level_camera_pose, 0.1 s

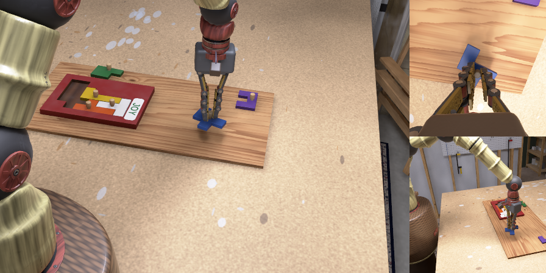R 61 768 1115, 0 100 0, 100 0 4, 11. Base. Camera 864, 4 61 79, 100 -6 0
R515692529500600500600500504011 B500500500

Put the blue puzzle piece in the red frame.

R502692533500600500600500508000
